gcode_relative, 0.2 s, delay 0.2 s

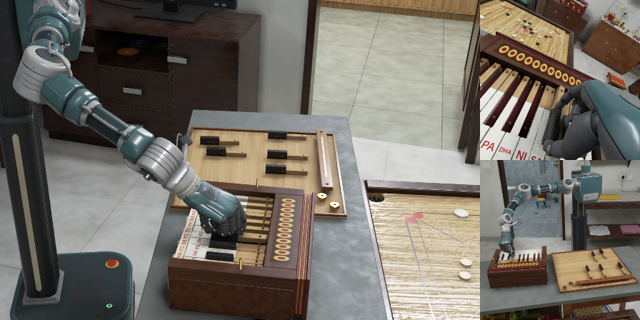R 441 -686 132, 14 16 -98, 93 -36 8, 35, tips 15 11 125, 19 79 125, 6 43 74, -10 40 66, -21 39 60. Base. Camera 310 -1855 960, 12 86 -49, 99 -12 2

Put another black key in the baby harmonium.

G91 G1 X-0.3 Y-3.1 Z-0.9 A-0.1 B-0.3 C2.0 S19.6
